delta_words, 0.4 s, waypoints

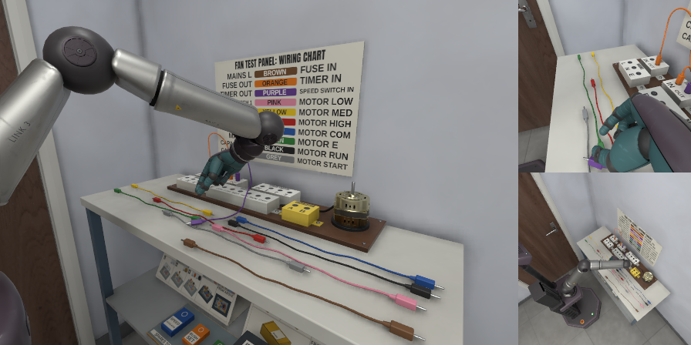R -152 208 634, -57 78 -26, -37 4 93, 7, tips 15 31 124, 15 63 126, 6 43 74, -10 41 66, -22 39 59. Base. Camera 302, 0 25 97, 100 0 0

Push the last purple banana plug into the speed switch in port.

R down 56 near 16 ccw 3 tipleft 6 open 1i499501500m500500500r500500500l500500499 B500500500
